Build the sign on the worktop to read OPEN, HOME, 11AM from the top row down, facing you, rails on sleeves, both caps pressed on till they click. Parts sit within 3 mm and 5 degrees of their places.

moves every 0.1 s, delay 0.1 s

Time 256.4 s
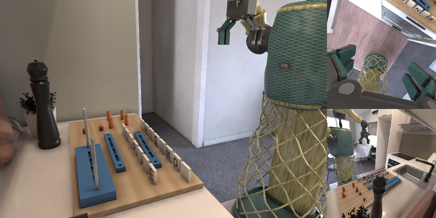C517 R565506450501600500443500582112e573392556

hold
B504500505
B516500518
R499501498 B530501534
R497504494 B543502549
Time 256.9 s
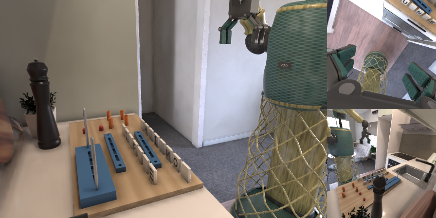C517 R566505442500600500439501579112e567391547

R498504494 B551503558
B553503560
B551503557
B544502548
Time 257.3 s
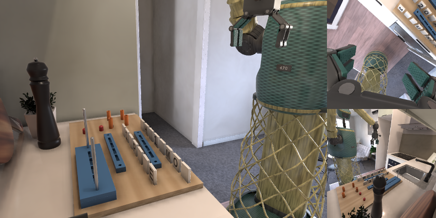C517 R568506407501600501426500567112e552392512

B533501535
B518500519
R502498505
R502498506
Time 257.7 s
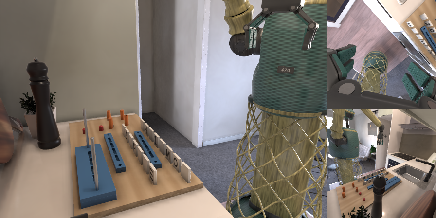C517 R570506394501600501422500562112e548392497

hold
hold
hold
hold
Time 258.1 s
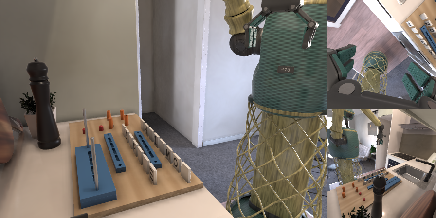C517 R570507394501600501422500562112e548392498

hold
hold
hold
hold
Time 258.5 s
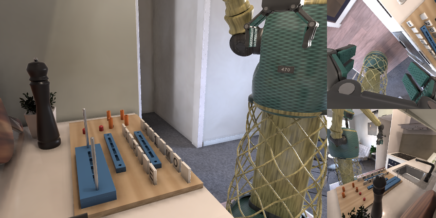C517 R571506394501600500421500562112e548392498

R500501501
R497503502
R491509504501499499500e500500500
R483515506502499498500e501500500
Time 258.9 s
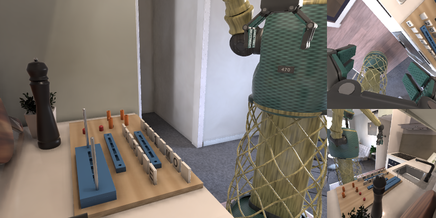C517 R569508395501600501421500562112e547392498

R477520510502499498500e501500500
R471524514501498498500e500499500
R466528518501498497500e500499500
R461530522502499497500e500500500
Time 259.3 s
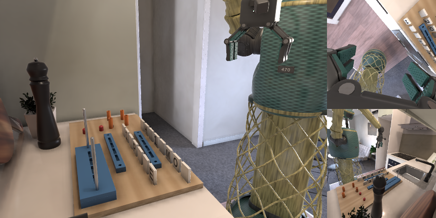C517 R557518401505600503420502560112e547392498

R456531526501499498500e501500500
R452531530500499498500e502499501
R450530534e502499501
R448529538500500500500e502499500
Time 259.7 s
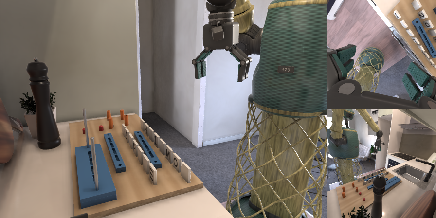C517 R537531414509599504419505559112e546392499

R448527542499501500500e503498500
R449523543498501501500e504498501
R451519546499501503500e504498501
R453516547499501504500e504497500
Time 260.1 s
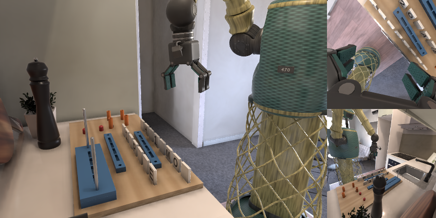C517 R515542432510600502420506560112e546392500

R457513546499501505500e505497500
R462510542499501505500e505498499
R468507539500501505500e505498499
R474505534500501504500e505498498
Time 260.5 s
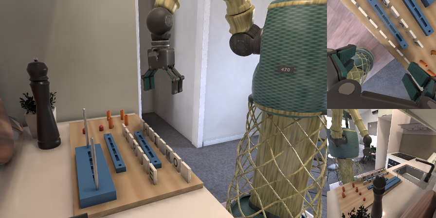C517 R498547451504600500421503561112e546391501

R480504527500501504500e504499498
R485502520501501503500e504499498
R492501512501501502500e503500497
R497501505e503500497
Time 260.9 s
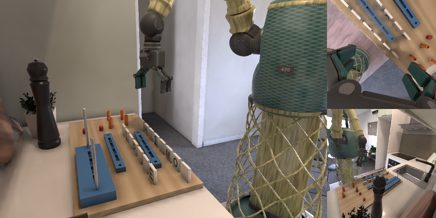C517 R491548460501600500422501562112e547391501

hold
hold
hold
hold
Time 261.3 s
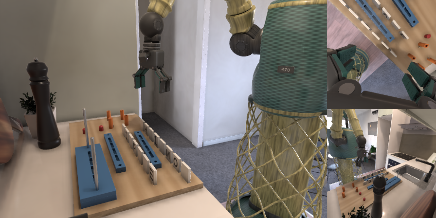C517 R491548460500600500422500562112e547391501

hold
hold
R501500499
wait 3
R498498501500500500460
R494495502500500500460
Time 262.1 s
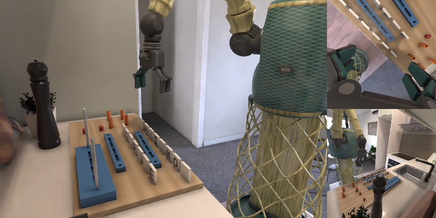C517 R491548460500600500422500562112e548390501

R485495505500499500460
R474498509500499500460
R462504513500499500460
R455511515500499500469
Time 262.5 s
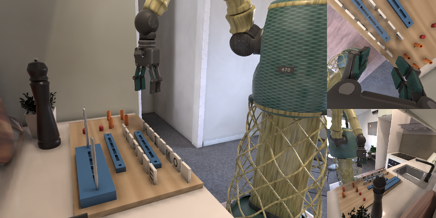C517 R483546463500600500421500561059e541392505

R452519515
R452526515501499500500
R453532515
R454535514500499500500
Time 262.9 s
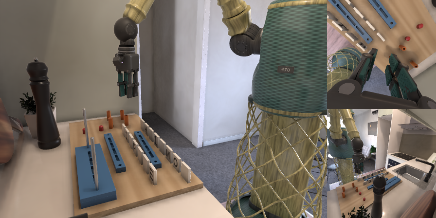C517 R463555469501600501420501560031e524403507

R461535512
R471533509
R484528505
R494522501
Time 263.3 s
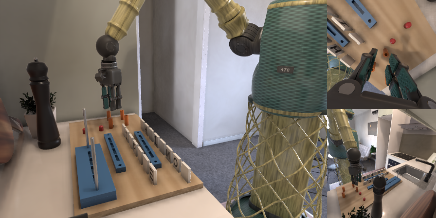C517 R447570474502600500420501560031e510416508

R499514499
R500507500
R501502500
hold
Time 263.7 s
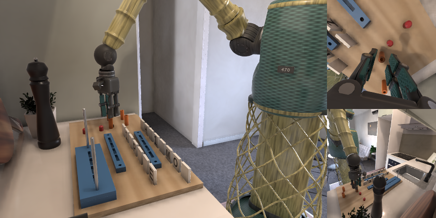C517 R446575475501600500420501560031e508419507

hold
hold
R500505500
R500509500
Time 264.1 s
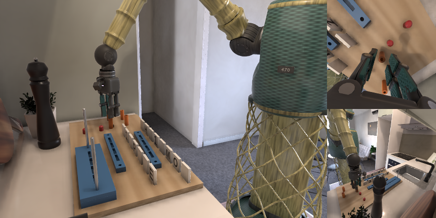C517 R447576475501600500420501560031e508419507

R500510500
R500509500
hold
R501502500
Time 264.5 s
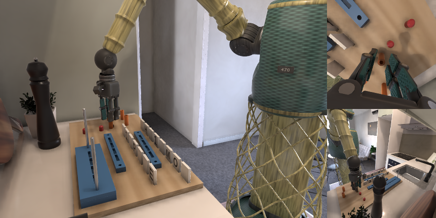C517 R446579475501600500420501560031e507421506

R501500499
R501500499500500500469
hold
hold
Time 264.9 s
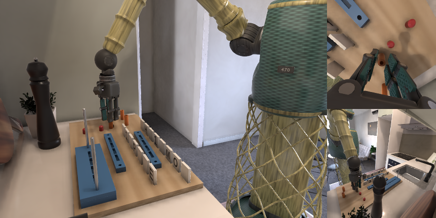C517 R446579475501600500420501560013e507421506

hold
hold
hold
R501498500
R501494500
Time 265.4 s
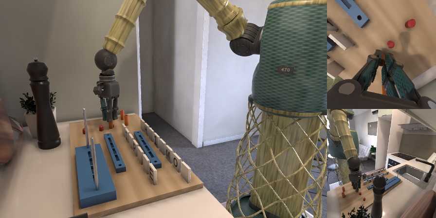C517 R447579475501600500420501560013e507421506

R501484498
R502474493
R504465482
R506461469
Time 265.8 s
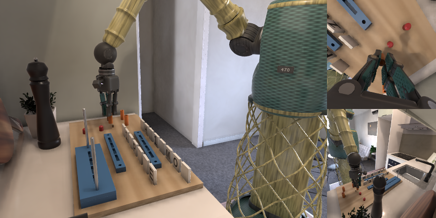C517 R447569471501600500420501560013e512415506

R508460456
R509461447
R509461444
R510461444
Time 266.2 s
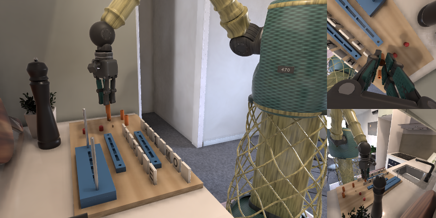C517 R450552450501600501420500560013e522409497

R510461444
R510463443
R510470443
R509479444
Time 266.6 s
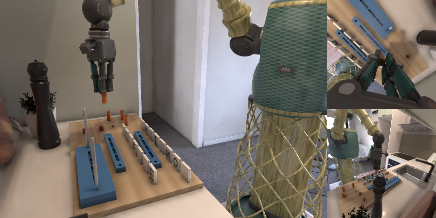C517 R454537426501600501420500560013e531408486

R509489444
R509497444
R510500443
R509500444
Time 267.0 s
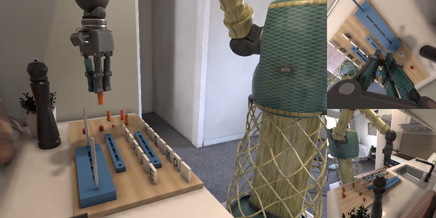C517 R458534402501600501420500560013e534415472

R510500444
R510501444
R509501445
R509501447
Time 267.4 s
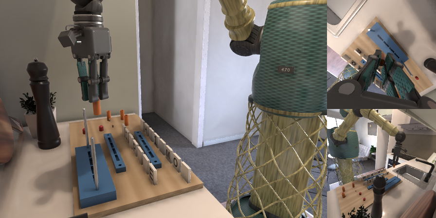C517 R461534378501600501420500560013e536426458

R507503457
R506505469
R503506483
R501506493
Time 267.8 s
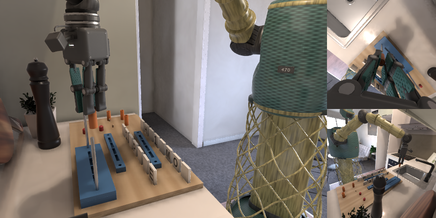C517 R463535364501600501420500560013e536436450

hold
R500502500
hold
R501500500
hold
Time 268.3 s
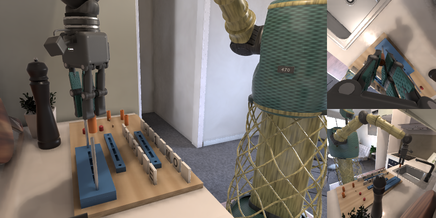C517 R464536363501600501420500560013e536437450

hold
hold
R500500501
hold
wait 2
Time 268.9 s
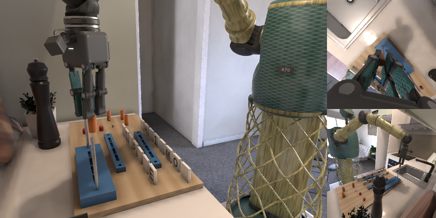C517 R463536364501600501420500560013e536437450

hold
R499502501
R497503502499499500500
R497504502
R498504501499500500500
R500505500
